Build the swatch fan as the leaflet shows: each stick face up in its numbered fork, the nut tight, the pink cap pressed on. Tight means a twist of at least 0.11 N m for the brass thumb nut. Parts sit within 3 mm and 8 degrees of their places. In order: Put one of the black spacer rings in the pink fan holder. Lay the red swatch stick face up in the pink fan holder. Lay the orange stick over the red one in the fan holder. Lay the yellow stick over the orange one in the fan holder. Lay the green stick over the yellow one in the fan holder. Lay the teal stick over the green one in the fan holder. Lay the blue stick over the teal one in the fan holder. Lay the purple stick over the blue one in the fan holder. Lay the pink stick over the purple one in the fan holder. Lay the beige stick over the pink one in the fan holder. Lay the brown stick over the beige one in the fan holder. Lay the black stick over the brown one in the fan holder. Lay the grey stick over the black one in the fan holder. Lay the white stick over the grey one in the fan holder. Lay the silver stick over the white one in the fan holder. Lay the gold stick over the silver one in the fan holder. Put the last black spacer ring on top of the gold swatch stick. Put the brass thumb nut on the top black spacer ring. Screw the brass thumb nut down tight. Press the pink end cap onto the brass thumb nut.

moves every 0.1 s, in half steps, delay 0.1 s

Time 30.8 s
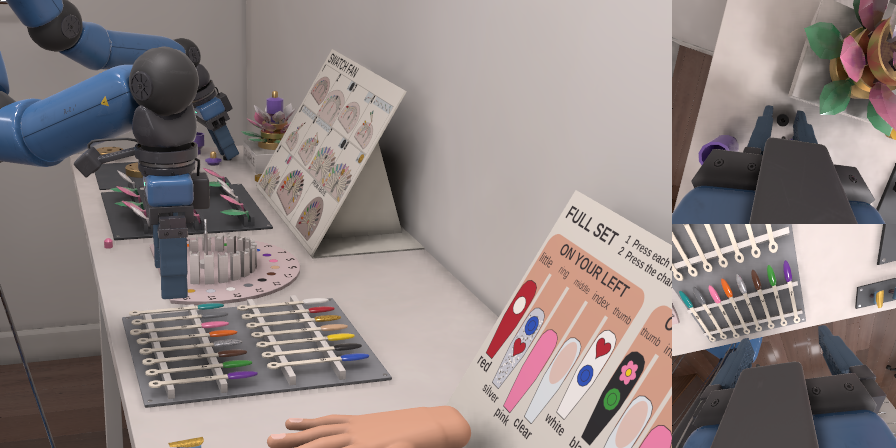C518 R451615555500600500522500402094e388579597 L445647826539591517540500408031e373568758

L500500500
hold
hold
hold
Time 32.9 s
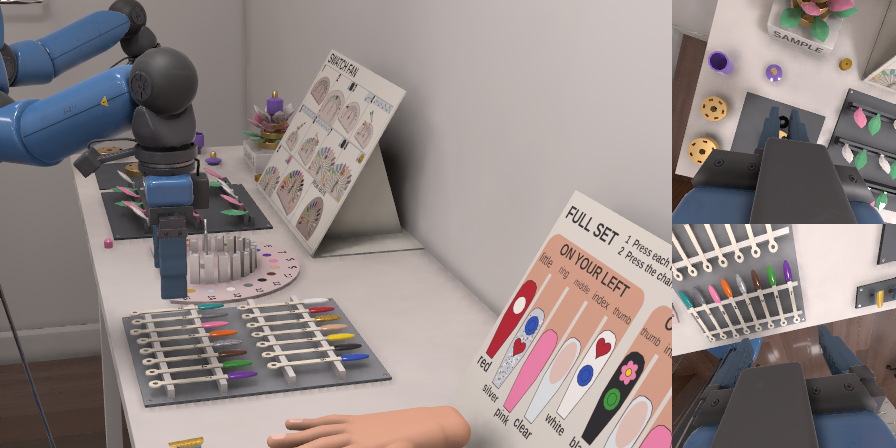C518 R452615555500600500522500402094e388579597 L422624802539591517540500408016e349583731

B500499500
B502493501
B505480503
B509466505
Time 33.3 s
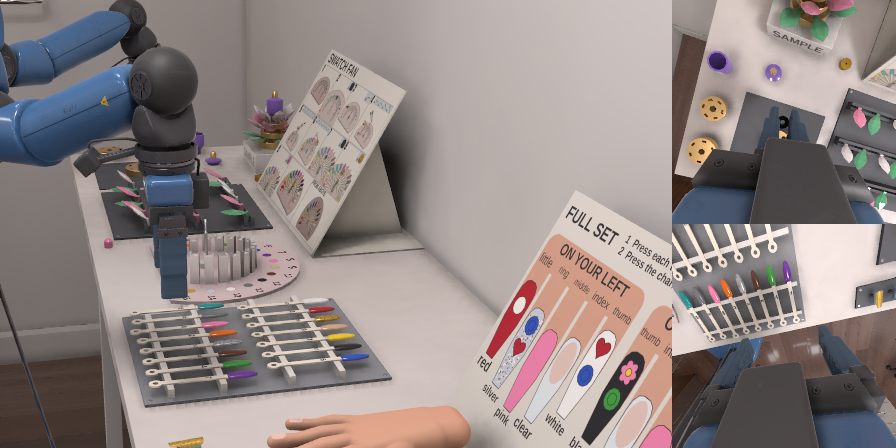C518 R452614554500600500522500402094e390579594 L422624800539591516540499408016e351583727

B512455506
L504494488 B514448507
B515443508
B516443509
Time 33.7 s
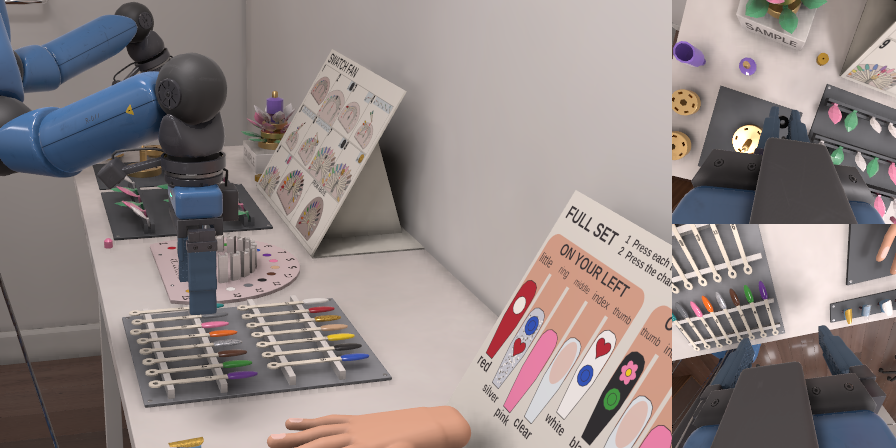C518 R465615536500600500524500403094e402579575 L430623782538591518542500409016e360583707

B514447508
B512455507
B509465506
B506477504
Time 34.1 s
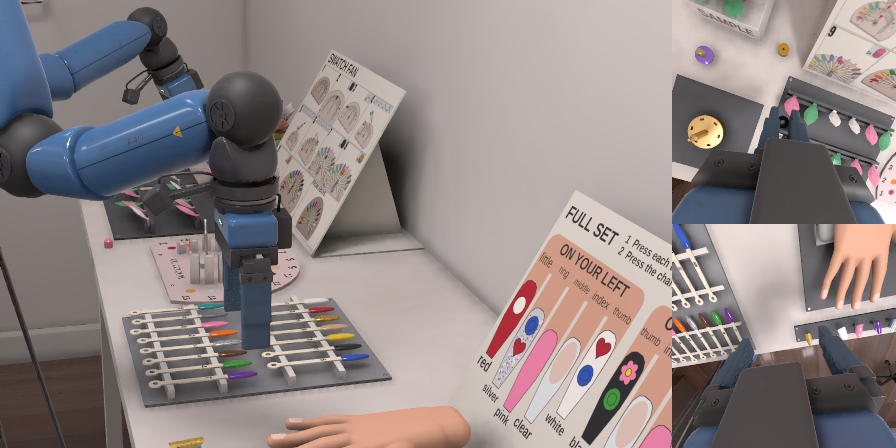C518 R479615519500600500526500404094e414579558 L438623764538591519544500410016e369583689

hold
R495494506
hold
hold
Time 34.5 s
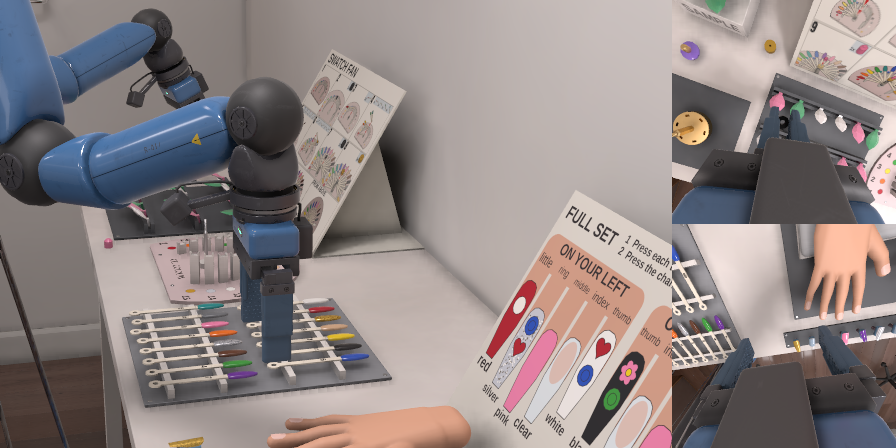C518 R481615516500600500527500404094e415579556 L439623761538591519544500410016e370583687

hold
hold
hold
hold
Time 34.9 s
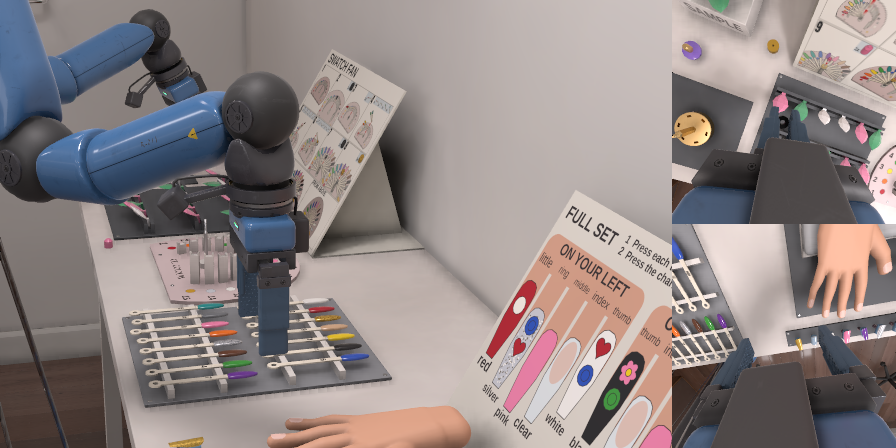C518 R481615517500600500527500404094e415579556 L439623762538591519544500410016e370583687

hold
hold
R500502510500500500460 L500500490
R501510524500500500460 L504498472500502500500
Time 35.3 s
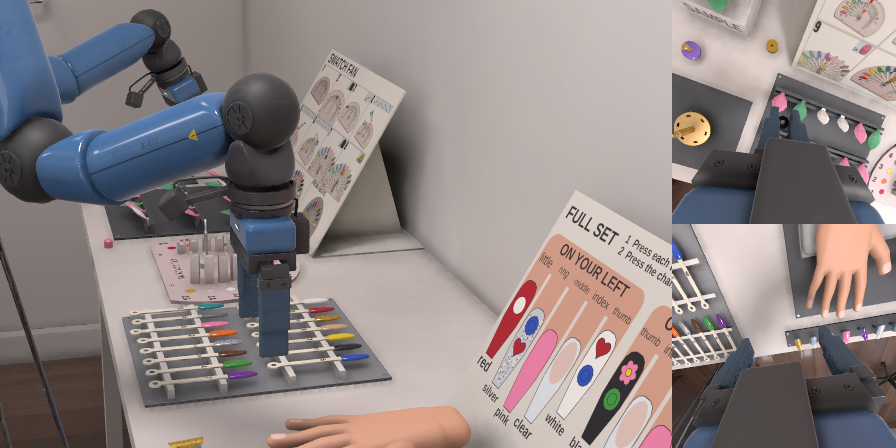C518 R480615517500600500527500404094e415579557 L439624762538591519544500410016e370583687

R502520555500500500460 L509498441500504500500
R502526588500500500460 L511500409500506500500
R502528614500500500460 L511500389500510500500
R502528624500500500461 L514500379498510499500
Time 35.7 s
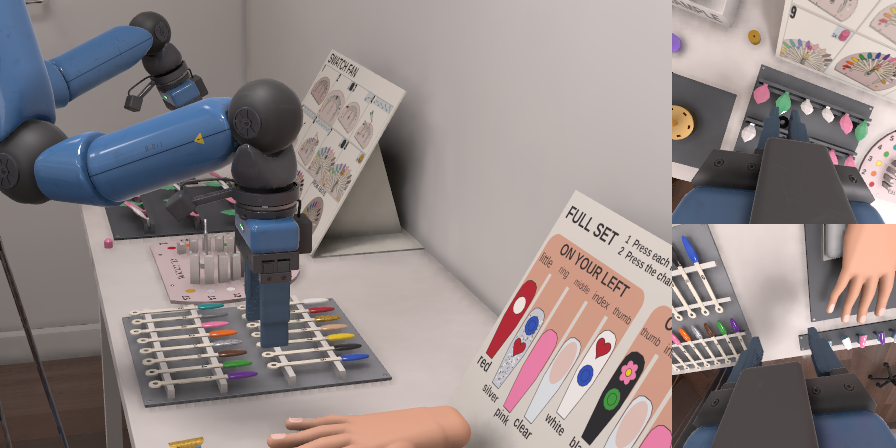C518 R481620532500600500527500404054e409582564 L441623746538591518541500409016e363584677

R502528626 L515500374498510499500
R504528628501502498500 L516500373498510499500
R504530628 L516500373498510499500
R502530626 L516500373498510499500
